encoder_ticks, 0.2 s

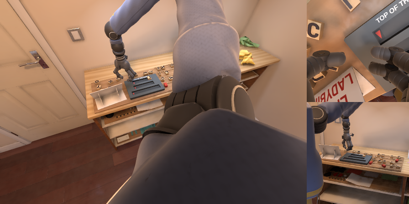R joints -46 125 14 106 -49 12 -63, 656 -591 75, 0 -2 -100, -97 -23 1, 39, tips 0 -31 159, 15 30 160, -15 30 160. Torso joints 738. Base. Head -59 51. Camera 95 -74 708, 32 -53 -78, -86 -52 0
1520,3467,2213,3255,1488,2182,1326,39,0,-31,159,15,30,160,-15,30,160,738,0,0,2048,1379,2627

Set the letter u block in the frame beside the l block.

1473,3542,2239,3239,1538,2201,1188,39,0,-32,159,15,30,160,-15,30,160,738,0,0,2048,1380,2627
